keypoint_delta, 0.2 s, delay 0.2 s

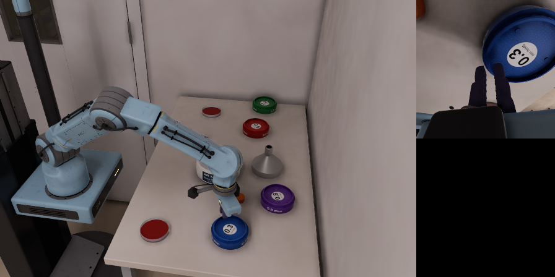R 42 837 809, -1 100 1, 34 1 -94, 11. Base. Camera 890, 0 58 82, 100 0 0

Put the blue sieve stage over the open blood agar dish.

R500514500504500490496500510
